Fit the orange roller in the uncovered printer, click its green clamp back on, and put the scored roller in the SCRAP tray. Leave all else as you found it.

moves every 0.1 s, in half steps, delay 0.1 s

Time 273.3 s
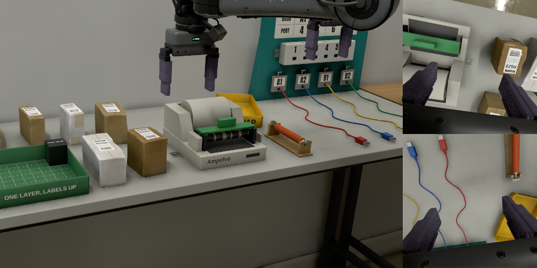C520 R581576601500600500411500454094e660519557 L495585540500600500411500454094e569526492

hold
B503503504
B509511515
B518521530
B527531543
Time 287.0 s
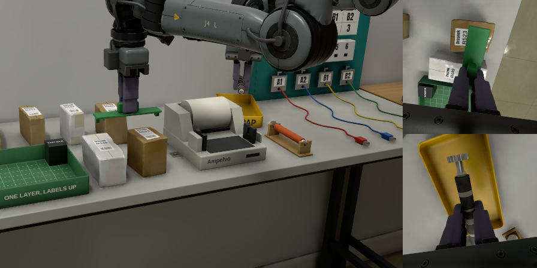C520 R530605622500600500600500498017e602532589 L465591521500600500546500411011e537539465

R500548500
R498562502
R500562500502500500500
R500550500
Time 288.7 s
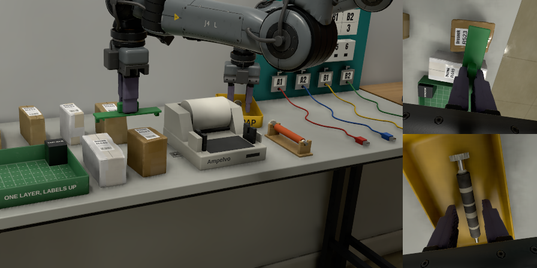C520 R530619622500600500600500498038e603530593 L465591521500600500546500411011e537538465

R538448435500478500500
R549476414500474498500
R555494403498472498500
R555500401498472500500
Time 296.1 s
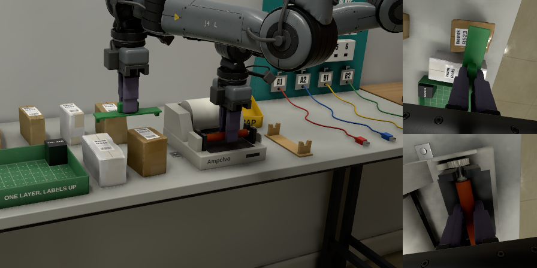C520 R519614548501600500546499411017e604537563 L465591521500600500546500411011e537538465

hold
hold
hold
hold
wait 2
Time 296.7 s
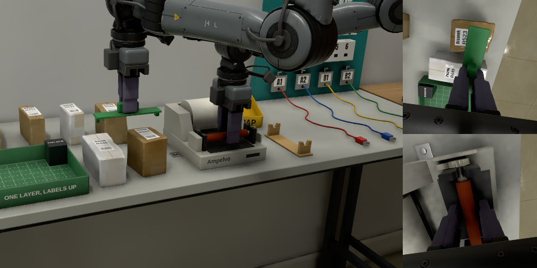C520 R519614548501600500546499411038e604537563 L465591521500600500546500411011e537538465

hold
R500496500
R500480500
R502460502 L502500502
R521438509 L515500508
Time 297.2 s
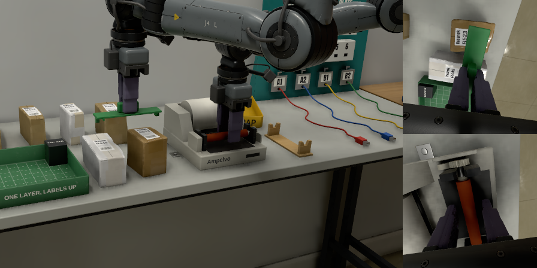C520 R519612548501600500546500411038e605538563 L465591521500600500546500411011e537538465

R543426521 L534500517
R572444535 L562500530
R592468546 L581500541
R601484552 L592500548
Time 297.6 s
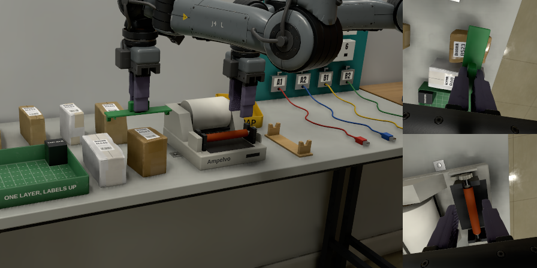C520 R527599553500600500546499411038e616539558 L473591524500600500546500411011e539539463

R601492552 L594500549
R599494552 L592500546
R597494551 L592500548
R592494546 L592504548
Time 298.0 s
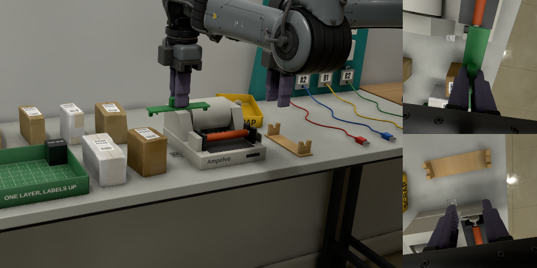C520 R550596564500600499546499411038e637536553 L493591535500600500546500411011e540538458

R581494541 L588508548
R560496531 L577522540
R537498520 L560534531
R517500511 L535536520
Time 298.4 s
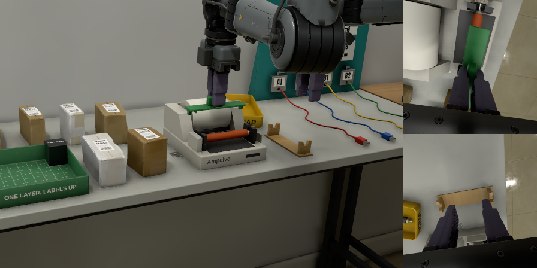C520 R568595573500600499546499411038e650531544 L512593545500600500546500411011e539538459

L515528508
R498500500 L504516503
hold
hold
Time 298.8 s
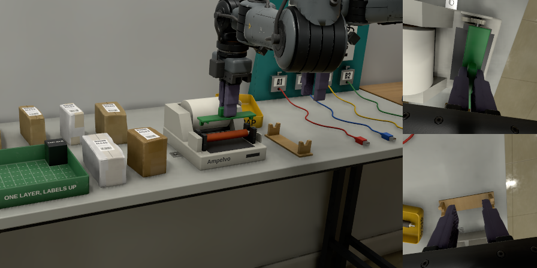C520 R570595575501600500546499411038e651530542 L517599548500600500546500411011e540539461

hold
L500512498
L500522498
L500526500
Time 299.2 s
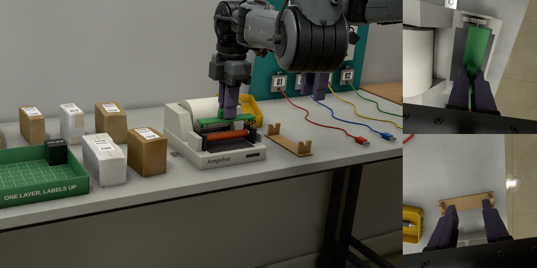C520 R570595575501600500546500411038e651530543 L517601548500600500546500411011e541538461

L500526500
L500522500
L500520500
L500522500
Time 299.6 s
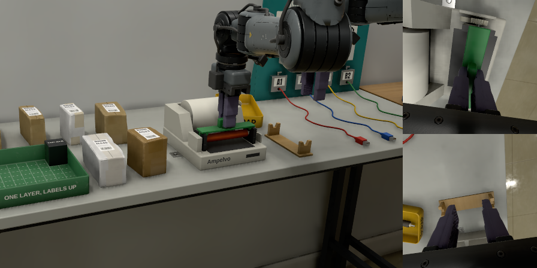C520 R569595574501600500546499411038e651530543 L517606548500600500546500411011e542538462

L500528500
L500528500
hold
L500518498
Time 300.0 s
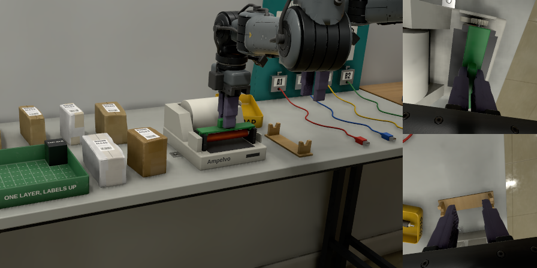C520 R569595574501600500546499411038e651530543 L517606548500600500546500411011e542538463

L500510498
L500502500
L500498500
L500496500
hold
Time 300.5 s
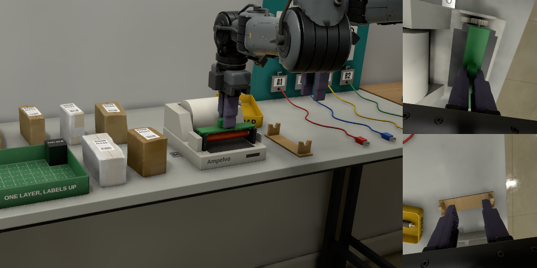C520 R570595575501600500546499411038e651530543 L518606548500600500546500411011e542539462

hold
L500496500500500500527
hold
hold
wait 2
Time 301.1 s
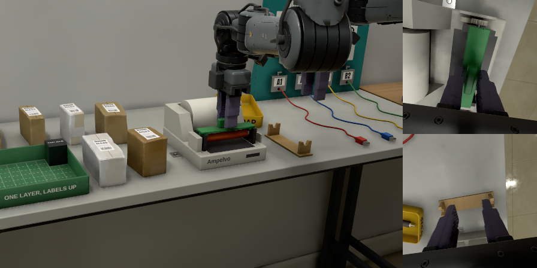C520 R570594574501600500546499411038e651530543 L518605548500600500546500411031e542539462

hold
L500492500
L500474500
L493450493
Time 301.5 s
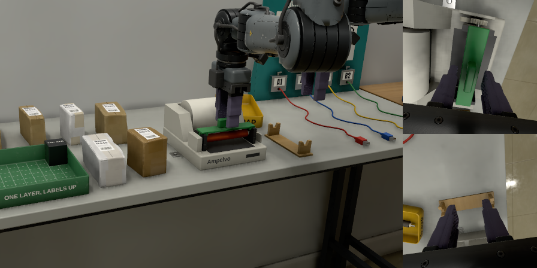C520 R570595575501600500546499411038e651530543 L518604548500600500546500411038e542539462

L483428481
L465428462e495498467
L448446442
L440466430
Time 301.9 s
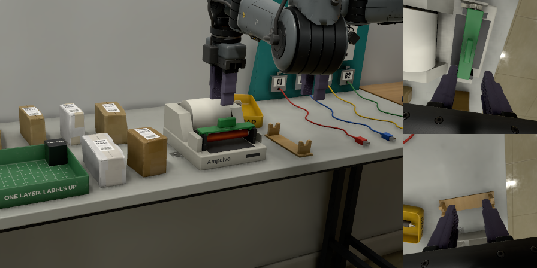C520 R570595575501600500546499411038e651530543 L512589542500600500546501411038e539538457

L442478432
L452486444
L467492463
L481496479
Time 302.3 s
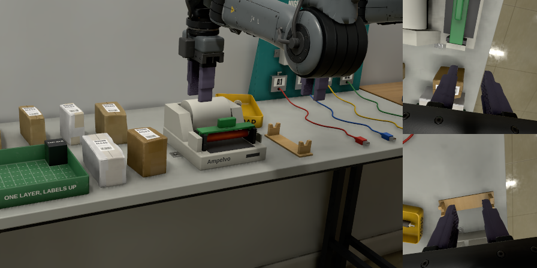C520 R570595574501600500546499411038e651530542 L500585528500600500546500411038e544537450

hold
hold
hold
hold
